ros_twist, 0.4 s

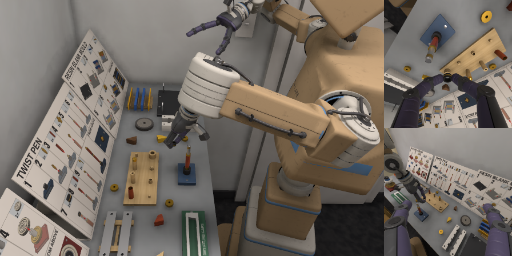R 400 -139 382, 55 70 -45, 80 -60 4, 126, tips 0 -74 146, 0 74 147. L 420 108 145, 30 -14 -94, 42 91 0, 12, tips 0 14 146, 0 -15 146. Base. Camera 231 809 784, 15 -77 -62, -97 -25 7

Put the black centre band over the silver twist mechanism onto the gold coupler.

right_twist: {linear: {x: 0.000, y: 0.000, z: 0.000}, angular: {x: 0.00, y: 0.00, z: 0.00}}
right_gripper: {position: 0.126}
right_thumb: {thumb_x: 0.000, thumb_y: 0.000, thumb_z: 0.000}
right_index: {index_x: 0.000, index_y: 0.000, index_z: 0.000}
left_twist: {linear: {x: -0.101, y: -0.014, z: 0.059}, angular: {x: 0.00, y: 0.00, z: -0.08}}
left_gripper: {position: 0.000}
left_thumb: {thumb_x: 0.000, thumb_y: 0.000, thumb_z: 0.000}
left_index: {index_x: 0.000, index_y: 0.000, index_z: 0.000}
cmd_vel: {linear: {x: 0.000, y: 0.000}, angular: {z: 0.000}}
